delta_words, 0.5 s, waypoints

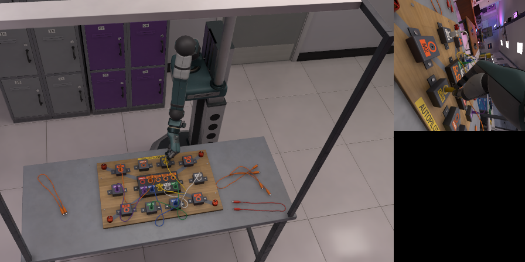R 22 1770 1269, -44 86 -24, 40 -5 -92, 0, tips 13 40 125, 16 55 127, 7 44 63. Base. Camera 1846, 8 77 63, 100 -10 0

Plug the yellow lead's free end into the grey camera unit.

R left 1 down 14 away 2 tipaway 1t504520493i504478491m500500500
